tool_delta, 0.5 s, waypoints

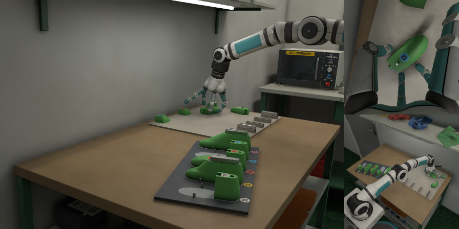R 186 344 1616, -16 97 19, 51 24 -83, 73, tips 0 -44 147, 112 -37 130, 27 36 147, -26 36 147, -113 -37 129. Base. Camera 385, 1 23 97, 100 -3 0

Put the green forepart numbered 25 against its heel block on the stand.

R500502507500500500480t500512500i501500499m493492500r506492500l500500500 B500500500
